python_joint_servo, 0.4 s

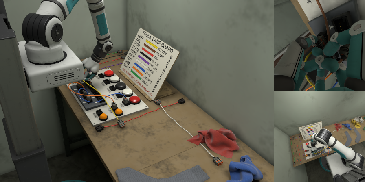R joints -40 62 102 38 49 91, 280 338 76, -59 10 -80, 5 -99 -16, 16, tips 0 -20 151, 25 -9 108, -6 -6 132, -8 18 144, 20 7 93. Torso joints 877. Base. Camera -124 -1027 894, 41 73 -54, 87 -49 1
arm.servo_j([-0.700, 1.084, 1.772, 0.660, 0.854, 1.587])
arm.gripper.move(0.016)
arm.move_thumb(0.000, -0.020, 0.151)
arm.move_index(0.025, -0.009, 0.108)
arm.move_middle(-0.006, -0.006, 0.132)
arm.move_ring(-0.008, 0.018, 0.144)
arm.move_little(0.020, 0.007, 0.093)
torso.move(0.877)
base.move(0.000, 0.000, 0.000)

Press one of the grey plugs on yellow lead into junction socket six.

arm.servo_j([-0.718, 1.087, 1.777, 0.650, 0.814, 1.612])
arm.gripper.move(0.000)
arm.move_thumb(0.000, 0.001, 0.141)
arm.move_index(0.026, -0.008, 0.109)
arm.move_middle(-0.004, -0.005, 0.133)
arm.move_ring(-0.002, -0.002, 0.133)
arm.move_little(0.019, 0.007, 0.094)
